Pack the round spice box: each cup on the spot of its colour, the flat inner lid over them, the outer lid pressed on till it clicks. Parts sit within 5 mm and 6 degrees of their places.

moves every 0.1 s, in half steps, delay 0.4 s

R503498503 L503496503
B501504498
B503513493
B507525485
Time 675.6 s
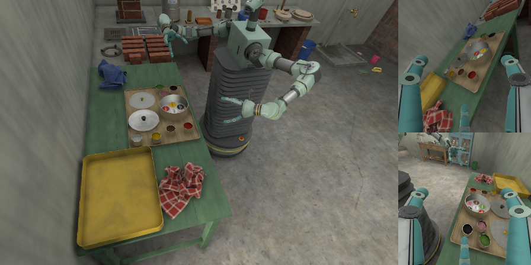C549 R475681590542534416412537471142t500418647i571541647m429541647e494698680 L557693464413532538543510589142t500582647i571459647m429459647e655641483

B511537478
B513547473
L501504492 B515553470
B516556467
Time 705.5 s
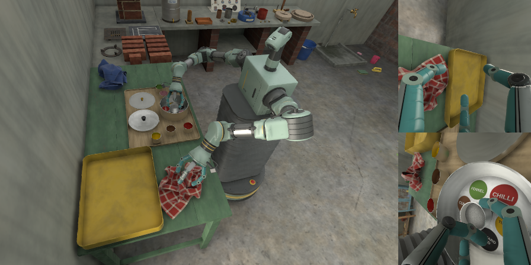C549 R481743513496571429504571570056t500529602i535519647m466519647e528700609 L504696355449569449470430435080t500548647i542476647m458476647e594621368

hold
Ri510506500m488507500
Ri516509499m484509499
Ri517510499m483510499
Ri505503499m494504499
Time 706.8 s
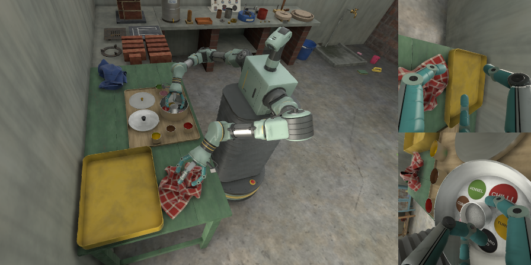C549 R480744513496571429504571571071t500529602i544525647m456525646e529700608 L504696355449569449470430435080t500548647i542476647m458476647e594621368

R501466499
R502444496500494494500
R502434493502488487500
R502442490504480480500
R504460489507476478500
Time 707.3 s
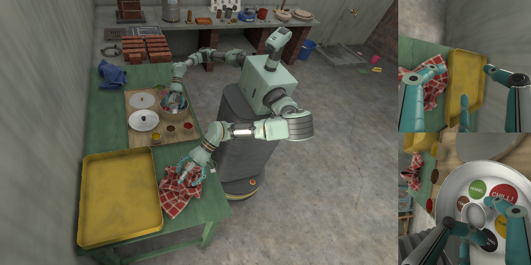C549 R481742513496571429504571571068t500529602i542524647m458525647e529700609 L504696355449569449470430435080t500548647i542476647m458476647e594621368

R504474486509472476500
R504478486511472477500
R505482482514470477500
R507484481517472477500
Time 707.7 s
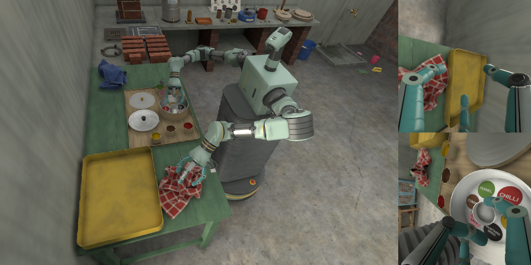C549 R481732512509572431504569572068t500529602i542524647m458525647e524696606 L504696355449569449470430435080t500548647i542476647m458476647e594621368

R508486479520472480500
R510486478521472481500
R511488477521472484500
R513490475522472486500
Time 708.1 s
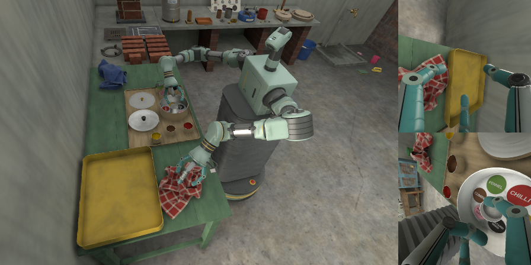C549 R482729509532574440500563578068t500529602i542524647m458525647e514692596 L504696355449569449470430435080t500548647i542476647m458476647e594621368

R514492477525472489500
R516494475526470493500
R516494475527472495500
R517496474527472497500
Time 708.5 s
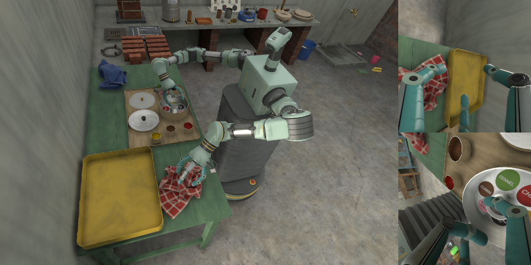C549 R484727505551575458493552585068t500529602i542524647m458525647e505686582 L504696355449569449470430435080t500548647i542476647m458476647e594621368

R518496476527472500500
R518498476527472503500
R520498477527472506500
R520500477525472507500
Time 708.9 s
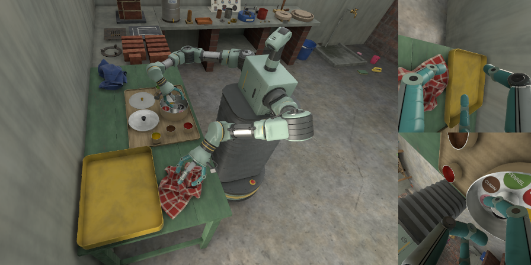C549 R487726501561577482479538590068t500529602i542524647m458525647e499679566 L504696355449569449470430435080t500548647i542476647m458476647e594621368

R521502476525470510500
R523502477525472513500
R523502477522472515500
R522504480520472517500
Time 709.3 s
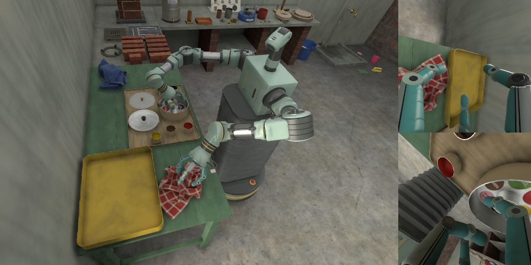C549 R490726497560579507461522590068t500529602i542524647m458525647e497672551 L504696355449569449470430435080t500548647i542476647m458476647e594621368

R524504479517470519500
R524504482517472522500
R524504482513472523500
R524506482510472523500e508496458
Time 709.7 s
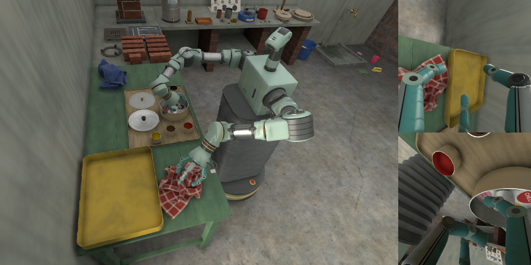C549 R493727493550581530444504583068t500529602i542524647m458525647e497666538 L504696355449569449470430435080t500548647i542476647m458476647e594621368

R524506482507470526500
R524506482504470526500
R522508483501472526500
R522508483498472525500
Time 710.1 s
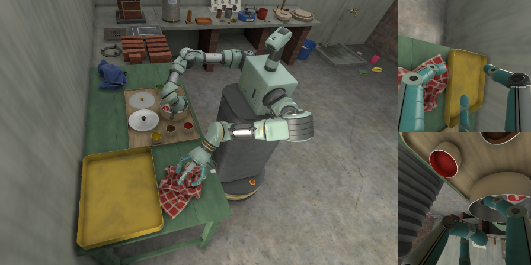C549 R497729489531583546430487570068t500529602i542524647m458525647e498663529 L504696355449569449470430435080t500548647i542476647m458476647e594621368

R522508486496472525500
R522508486493470525500
R522508486489470523500
R522508486486470523500
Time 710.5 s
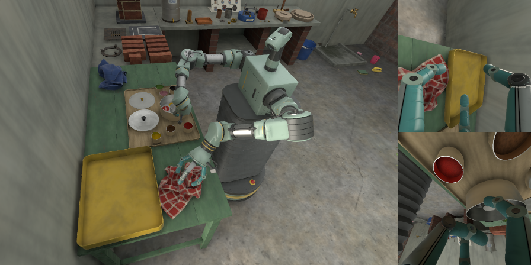C549 R500730486507585553421472555068t500529602i542524647m458525647e500662523 L504696355449569449470430435080t500548647i542476647m458476647e594621368

R519508486483472520500
R518510487482472519500e498512504
R518510487481472514500e495518512
R519512488479470513500e493516517
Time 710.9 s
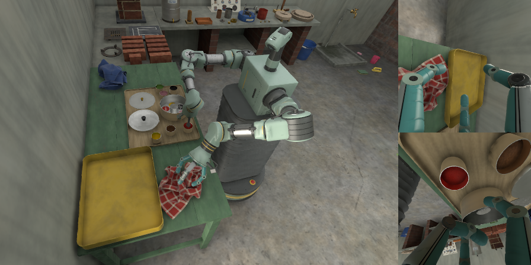C549 R503733482483587547417462541068t500529602i542524647m458525647e500661521 L504696355449569449470430435080t500548647i542476647m458476647e594621368

R519512486477470510500e495506515
R519516486477472507500e496502514
R519522483481478503500e500502503
R517522483486484502500e502500496
